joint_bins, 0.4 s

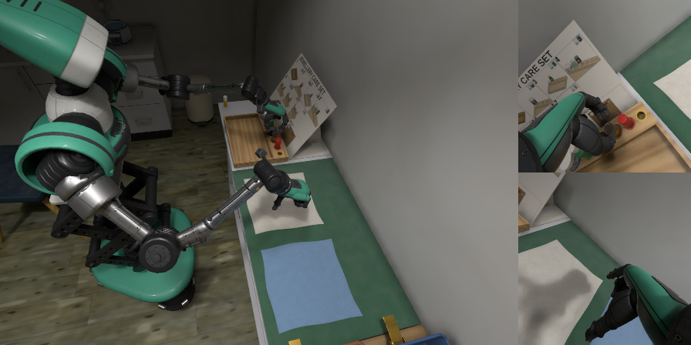R joints 49 36 -22 91 39 -81 13, 620 -274 133, 0 -1 -100, 99 11 0, 72, tips 15 -12 123, 15 105 124, 6 44 75, -10 40 66, -22 39 60. L joints 64 20 -46 78 28 -79 36, 663 105 120, 1 0 -100, -100 1 -1, 35, tips 15 -21 124, 24 -72 126, 6 -71 125, -10 -40 63, -22 -39 56. Torso joints 240. Base. Camera 373 -729 863, 18 62 -76, 98 -22 5

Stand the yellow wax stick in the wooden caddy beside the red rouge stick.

128 128 128 128 128 128 128 191 128 128 128 128 128 128 128 128 128 128 128 128 128 128 128 100 179 148 179 149 124 125 94 128 128 128 128 128 128 128 128 128 128 129 129 128 128 129 128 128 128 128
